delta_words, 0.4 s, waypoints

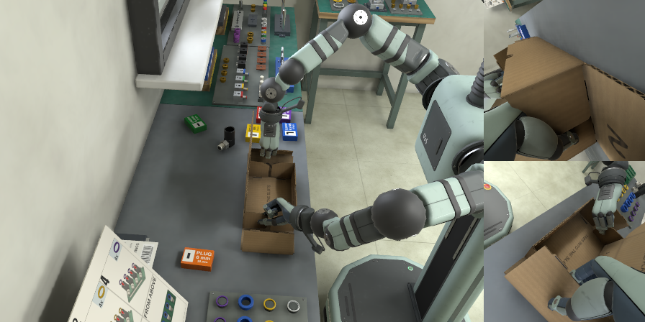R 117 849 1025, 4 93 37, -9 37 -92, 0, tips 12 32 105, 18 43 105, 3 45 105, -11 45 102. L 80 898 793, -86 51 0, -1 -1 -100, 0, tips 14 -37 103, 14 -46 104, 6 -38 53, -8 -36 47. Base. Camera 936, 2 66 76, 100 -3 0

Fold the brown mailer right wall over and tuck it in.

R left 1 near 12 tipaway 3 open 1t502515495i499494498m500499500r501496498 L right 2 down 8 near 2 tipleft 1t506469480i508531476m500500500r500500500 B500500500
